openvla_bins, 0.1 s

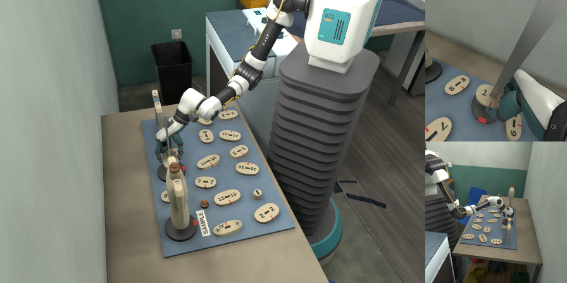R -154 58 1256, 7 92 40, -96 16 -21, 33, tips 16 14 124, 16 79 125, 6 45 63, -10 43 56, -22 42 51. Base. Camera 979, 0 -73 -68

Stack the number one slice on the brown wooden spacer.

128 128 128 128 128 128 47 128 128 128 128 128 128 128 128 128 128 128 128 128 128 128 128 128 128
